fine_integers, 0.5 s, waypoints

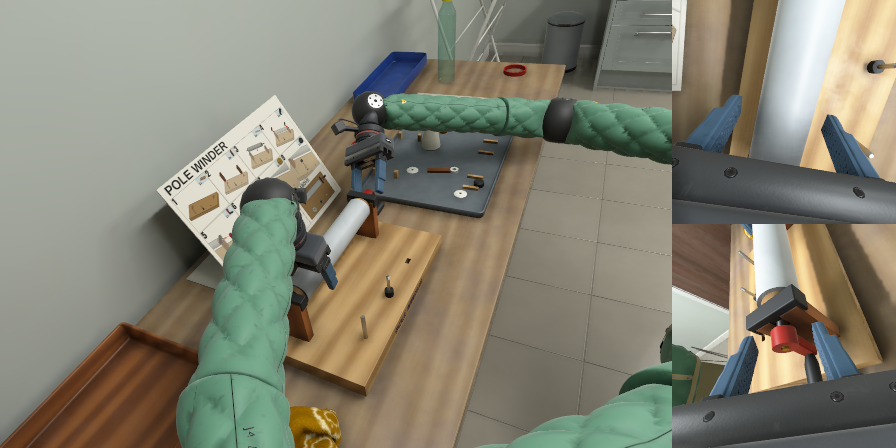R 768 101 128, -51 70 -50, 83 24 -50, 56. L 692 354 122, 7 -25 -97, -96 -27 0, 82. Base. Camera 182 702 732, 59 -50 -63, -72 -68 -13
76761,10057,12822,-14776,-14933,-2019,5619,69248,35383,12217,23666,-17924,3087,8194,0,0,0

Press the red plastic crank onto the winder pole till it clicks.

76815,10014,12803,-14813,-14972,-1980,5619,69275,35448,12212,23672,-17862,3135,4469,-7,-40,-1
